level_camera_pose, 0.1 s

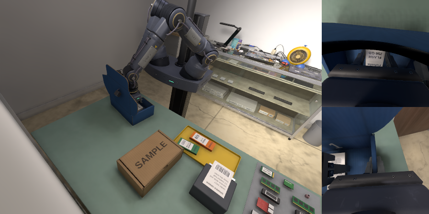R -207 560 741, -44 80 -41, -68 0 74, 9. L -112 568 661, 1 100 -1, -68 1 73, 55. Base. Camera 1405, 6 63 77, 100 -10 0
R448640435456580459432500574009 L472642415501600499432501573055 B500500500

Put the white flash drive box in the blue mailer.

R448641435454578458432500574006 L472643415501600499432501573069
